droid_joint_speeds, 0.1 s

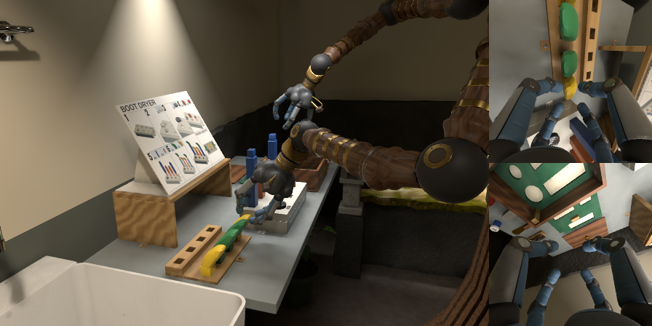R joints 71 94 -120 118 40 -55 60, 680 -458 269, 51 -18 -84, 85 21 48, 70, tips 0 -45 178, 45 0 179, 0 45 179, -45 0 179. L joints 64 42 -108 108 13 -69 -84, 687 160 110, 57 -5 -82, 64 66 41, 47, tips 0 34 179, 34 0 179, 0 -33 179, -34 0 179. Torso joints 542. Base. Camera 416 1149 555, 27 -92 -28, -96 -27 -3

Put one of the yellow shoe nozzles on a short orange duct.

[0.00, 0.00, 0.00, 0.01, 0.00, 0.00, 0.00, 0.64, 0.000, 0.000, 0.000, 0.000, 0.000, 0.000, 0.000, 0.000, 0.000, 0.000, 0.000, 0.000, -0.13, -0.05, 0.06, -0.28, -0.03, 0.19, -0.01, 0.76, 0.000, 0.000, 0.000, 0.000, 0.000, 0.000, 0.000, 0.000, 0.000, 0.000, 0.000, 0.000, 0.000, 0.000, 0.000, 0.00]
